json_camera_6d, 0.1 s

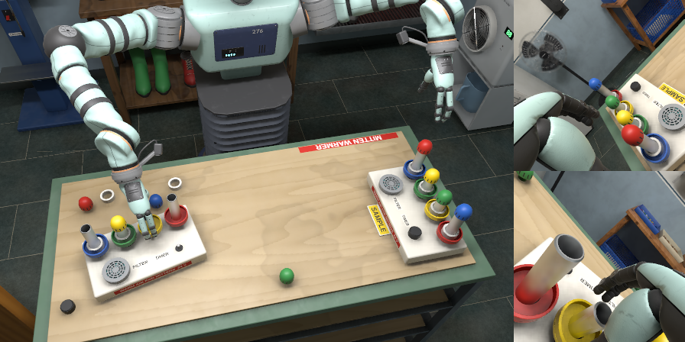R -250 114 996, 2 62 79, 29 75 -60, 64, tips 12 1 105, 20 77 106, 6 78 105. L 406 -158 1008, 0 62 79, -20 -77 61, 81, tips 13 10 103, 18 -89 104, 3 -90 105. Base. Camera 1806, 0 -62 -79
{"right": {"position": [-0.250, 0.114, 0.996], "rotation": [0.957, -0.241, 0.159, 0.288, 0.750, -0.596], "gripper": 0.064, "thumb": [0.012, 0.001, 0.105], "index": [0.020, 0.077, 0.106], "middle": [0.006, 0.078, 0.105]}, "left": {"position": [0.406, -0.158, 1.008], "rotation": [-0.979, 0.159, -0.124, -0.202, -0.770, 0.605], "gripper": 0.081, "thumb": [0.013, 0.010, 0.103], "index": [0.018, -0.089, 0.104], "middle": [0.003, -0.090, 0.105]}, "base": [0.000, 0.000, 0.000]}

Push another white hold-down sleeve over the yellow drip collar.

{"right": {"position": [-0.255, 0.086, 0.967], "rotation": [0.959, -0.238, 0.156, 0.284, 0.751, -0.596], "gripper": 0.049, "thumb": [0.012, 0.008, 0.105], "index": [0.020, 0.068, 0.106], "middle": [0.006, 0.073, 0.105]}, "left": {"position": [0.406, -0.158, 1.008], "rotation": [-0.979, 0.159, -0.124, -0.202, -0.770, 0.606], "gripper": 0.081, "thumb": [0.013, 0.010, 0.103], "index": [0.018, -0.089, 0.104], "middle": [0.003, -0.090, 0.105]}, "base": [0.000, 0.000, -0.001]}
